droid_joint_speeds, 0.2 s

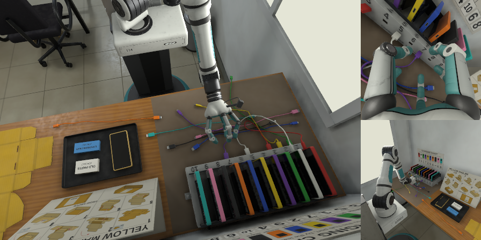R joints -37 38 123 -139 51 -91, 619 264 897, 91 5 -41, -4 -98 -20, 68, tips 0 -42 146, 40 -13 147, 24 33 147, -25 34 146, -57 -17 145. Torso joints 654. Base. Camera 803 65 1599, -38 6 -92, 20 98 -2

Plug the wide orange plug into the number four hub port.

[-0.08, -0.33, 0.21, 0.16, -0.07, -0.13, 0.57, 0.000, 0.000, 0.000, 0.000, 0.000, 0.000, 0.000, 0.000, 0.000, 0.000, 0.000, 0.000, 0.055, 0.008, 0.004, 0.000, 0.000, 0.000, 0.00]
